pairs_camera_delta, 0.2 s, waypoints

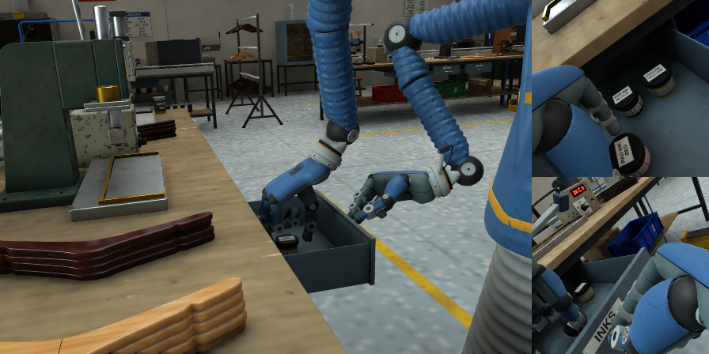R 251 103 1285, -73 61 -31, -53 -21 82, 0, tips 26 64 197, 30 87 200, 11 71 110, -18 66 97. L 59 155 1247, 5 96 28, 98 -10 18, 48, tips 27 -24 198, 26 -126 200, 10 -70 119, -18 -64 106. Camera 563, -5 -96 -28

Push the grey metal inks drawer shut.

R: position x=+0 y=+0 z=+0 thumb thumb_x=+0 thumb_y=+3 thumb_z=-1 index index_x=+1 index_y=-3 index_z=+0 middle middle_x=+0 middle_y=+0 middle_z=+0 ring ring_x=+0 ring_y=+0 ring_z=+0 | L: position x=-2 y=-40 z=-12 grip=-1 thumb thumb_x=+0 thumb_y=+0 thumb_z=+0 index index_x=+0 index_y=+0 index_z=+0 middle middle_x=+0 middle_y=+0 middle_z=+0 ring ring_x=+0 ring_y=+0 ring_z=+0
